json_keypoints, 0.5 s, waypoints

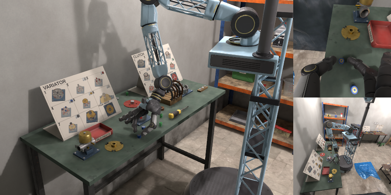R 458 387 40, 18 64 -74, 96 -27 0, 31, tips 0 -28 176, 30 121 160, 0 26 178, -30 124 157. Camera -128 1570 832, 38 -82 -42, -91 -42 0
{"arm": {"points": [436.4, 309.3, 129.6, 433.8, 393.5, 40.4, 482.9, 379.7, 40.5], "thumb": [0.0, -28.2, 176.2], "index": [30.3, 121.1, 160.2], "middle": [0.0, 26.1, 178.3], "ring": [-30.3, 124.4, 157.0]}}

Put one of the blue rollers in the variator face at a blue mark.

{"arm": {"points": [436.3, 308.4, 111.2, 433.8, 392.5, 22.0, 482.9, 378.8, 22.2], "thumb": [0.0, -28.1, 176.3], "index": [30.3, 125.4, 156.0], "middle": [0.0, 26.0, 178.4], "ring": [-30.3, 124.3, 157.6]}}
